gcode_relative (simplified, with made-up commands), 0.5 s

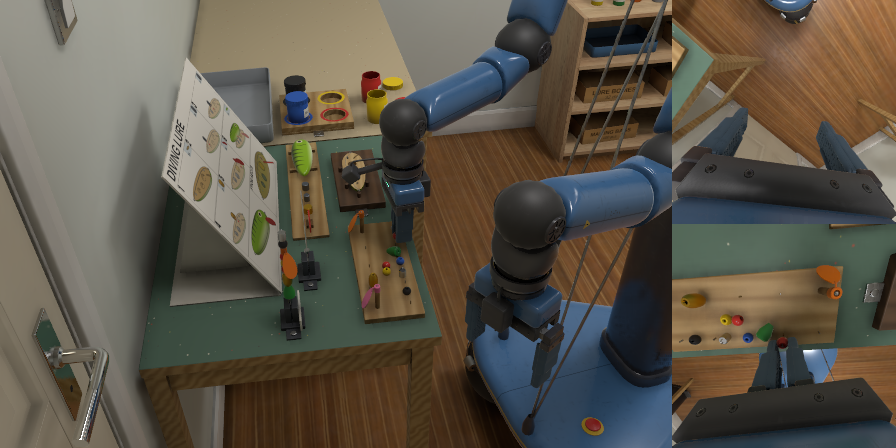R 487 -2 44, 0 0 -100, -5 -100 0, 13. L 478 376 132, 0 0 -100, -42 91 0, 94. Camera 814 897 814, -18 -77 -62, -96 26 -5

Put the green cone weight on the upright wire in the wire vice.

T1 G91 G1 X11.2 Y-24.5 Z-17.5 A-0.3 B-0.1 C-6.2 S28.4
